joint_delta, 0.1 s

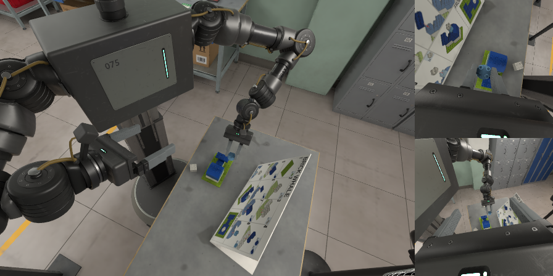R joints 60 46 -31 140 -55 25 -99, 338 -80 1328, -19 93 -31, 94 26 22, 110. L joints 61 65 -115 133 -13 -32 -119, 332 225 944, 28 -50 -82, -87 -50 0, 30. Torso joints 892. Base. Camera 620 -146 1715, -45 36 -82, 60 80 3

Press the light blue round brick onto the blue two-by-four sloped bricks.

L466431507501511441499470 B500500500
